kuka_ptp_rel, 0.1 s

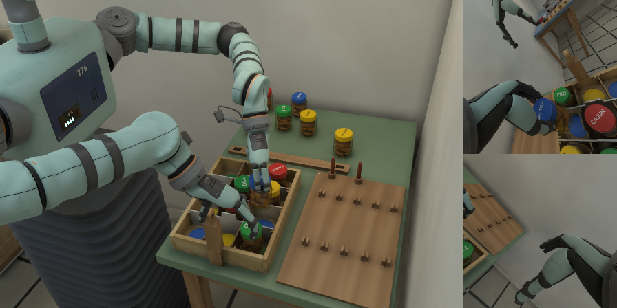R joints 95 67 -86 116 -140 79 -124, 508 -170 1069, -1 0 -100, 100 0 -1, 81, tips 13 -10 103, 18 89 104, 3 90 105. L joints 70 45 -63 100 91 -65 26, 494 33 991, 0 0 -100, -50 86 0, 41, tips 13 -12 104, 19 -65 105, 3 -66 106. Torso joints 297. Base. Camera 746 -618 1624, -34 71 -62, 93 36 -9

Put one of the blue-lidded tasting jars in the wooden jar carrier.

R: PTP_REL {A1 -0.01, A2 -0.04, A3 -0.01, A4 -0.08, A5 0.02, A6 -0.02, A7 -0.03}
L: PTP_REL {A1 -1.94, A2 -0.87, A3 -0.46, A4 -1.06, A5 -2.12, A6 1.56, A7 -1.37}
L: GRIP(26.3)
